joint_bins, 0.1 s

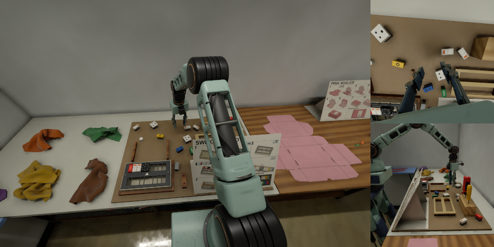R joints -8 54 5 76 -5 50 -5, 618 116 122, 0 0 -100, 32 -95 0, 53. Torso joints 423. Base. Camera 0 129 780, 69 -5 -73, -8 -100 0

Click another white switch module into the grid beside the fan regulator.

132 135 126 115 131 135 132 99 128 128 128 128
